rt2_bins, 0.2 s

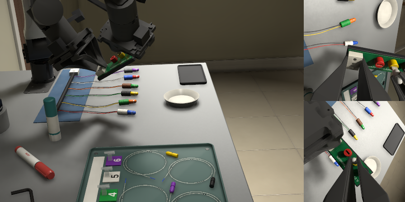R 306 48 171, 2 62 -78, 56 64 53, 9. L 265 70 119, 53 -2 -85, 81 -29 51, 21. Camera 405 -860 447, -2 91 -42, 100 0 -5

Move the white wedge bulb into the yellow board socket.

0 128 128 128 128 128 128 237 128 127 128 129 128 129 218
